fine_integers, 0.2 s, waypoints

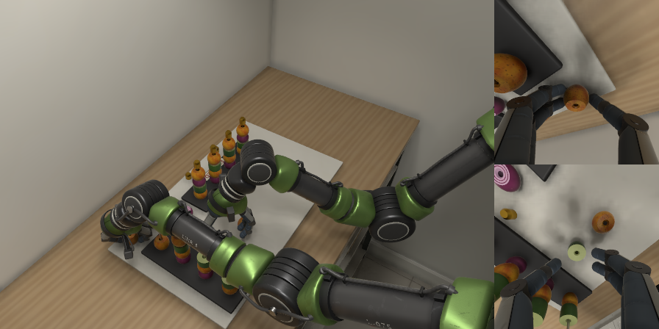R 590 10 73, -1 0 -100, -77 -64 1, 45, tips 0 -31 145, 12 30 147, -12 30 147. L 826 104 31, 22 -26 -94, 77 64 0, 33, tips 0 26 145, 12 -24 146, -12 -23 147. Base. Camera 300 519 900, 30 -63 -71, -90 -43 0
59019,975,7274,28370,-13300,-99,4451,0,-3140,14536,1151,3014,14696,-1151,3027,14662,82578,10368,3115,11933,25557,-2107,3277,0,2599,14516,1152,-2433,14628,-1152,-2341,14681,0,0,0

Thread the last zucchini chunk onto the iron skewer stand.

59003,999,6899,28412,-13324,-69,4501,0,-3124,14530,1152,3023,14690,-1152,3030,14652,82580,10377,3115,11916,25552,-2123,2911,0,2699,14516,1152,-2033,14628,-1151,-2142,14681,6,6,5
